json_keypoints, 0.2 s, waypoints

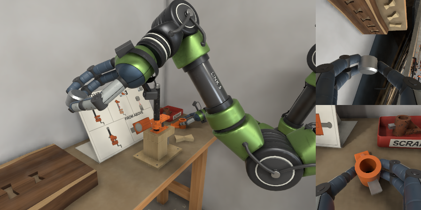R 567 -553 36, 80 -28 -53, -33 -94 0, 38, tips 0 -27 145, 12 27 146, -12 28 146. L 785 224 415, 85 21 -49, -36 90 -24, 26, tips 0 22 145, 12 -22 146, -12 -20 146. Base. Camera 611 558 528, 9 -94 -33, -100 -10 1
{"right": {"points": [471.5, -519.4, 99.7, 576.7, -526.3, 35.7, 557.6, -580.5, 35.9], "thumb": [0.0, -27.2, 144.6], "index": [11.5, 27.3, 146.3], "middle": [-11.5, 27.6, 145.7]}, "left": {"points": [683.7, 198.6, 473.5, 777.1, 244.4, 409.5, 793.7, 203.2, 420.6], "thumb": [0.0, 21.9, 144.7], "index": [11.5, -21.8, 145.6], "middle": [-11.5, -20.0, 145.9]}, "base": [0.0, 0.0, 0.000]}

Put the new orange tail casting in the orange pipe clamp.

{"right": {"points": [471.4, -519.3, 105.7, 574.2, -533.4, 41.7, 560.1, -573.4, 41.9], "thumb": [0.0, -2.7, 135.6], "index": [11.5, 7.3, 140.3], "middle": [-11.5, 8.6, 140.8]}, "left": {"points": [683.7, 198.5, 473.6, 779.9, 237.5, 411.4, 791.0, 209.8, 418.9], "thumb": [0.0, -1.9, 135.7], "index": [11.5, -1.7, 137.6], "middle": [-11.5, 0.3, 138.0]}, "base": [-0.4, -0.3, 0.001]}
